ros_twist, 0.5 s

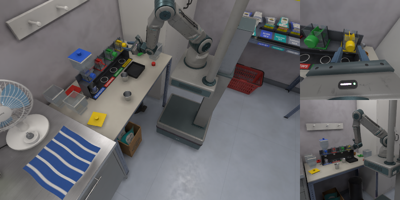R 568 98 180, 96 -10 -26, -4 -97 26, 48. Base. Camera -49 995 940, 25 -54 -80, -90 -43 0

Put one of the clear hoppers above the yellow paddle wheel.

twist: {linear: {x: -0.089, y: -0.053, z: 0.032}, angular: {x: 0.30, y: 0.95, z: -0.11}}
gripper: {position: 0.110}
cmd_vel: {linear: {x: 0.000, y: 0.000}, angular: {z: 0.000}}
